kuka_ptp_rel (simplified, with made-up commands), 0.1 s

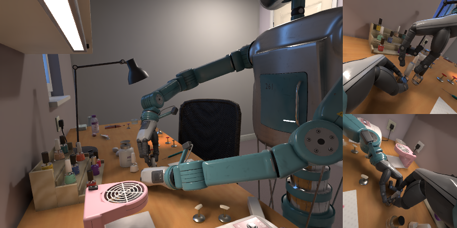R joints 80 32 -91 77 92 -39 -7, 571 -90 72, -13 13 -98, 67 74 1, 14, tips 15 27 124, 15 67 125, 6 44 71. L joints 43 2 -42 51 93 -29 -4, 571 -85 20, -15 -87 -46, -99 17 0, 12, tips 15 -28 124, 15 -65 125, 7 -45 63. Torso joints 265. Camera 668 566 339, -25 -95 -17, -96 26 -5

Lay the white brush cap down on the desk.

R: PTP_REL {A1 -0.62, A2 1.68, A3 -0.61, A4 2.78, A5 -6.36, A6 2.91, A7 13.71}
R: GRIP(13.4)
L: PTP_REL {A1 -0.01, A2 0.02, A3 -0.03, A4 0.06, A5 -0.04, A6 0.02, A7 0.07}
L: GRIP(0.0)
